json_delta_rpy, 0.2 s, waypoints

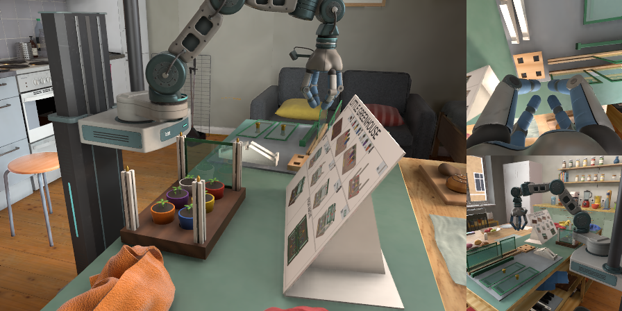R 624 139 998, 0 0 -100, 78 63 0, 26, tips 0 -23 157, 22 0 157, 0 22 157, -23 0 157. Base. Camera 795 -989 1234, -35 87 -35, 93 38 1

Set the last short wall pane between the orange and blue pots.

{"arm": {"position": {"x": 21.5, "y": 36.4, "z": -15.1}, "rotation": {"roll": 0.4, "pitch": -0.3, "yaw": 6.0}, "thumb": {"thumb_x": 0.0, "thumb_y": -0.1, "thumb_z": 0.0}, "index": {"index_x": 0.1, "index_y": 0.0, "index_z": 0.0}, "middle": {"middle_x": 0.0, "middle_y": 0.1, "middle_z": 0.0}, "ring": {"ring_x": -0.1, "ring_y": 0.0, "ring_z": 0.0}}, "base": {"forward": 0.1, "left": 0.0, "turn_left": 0.0}}
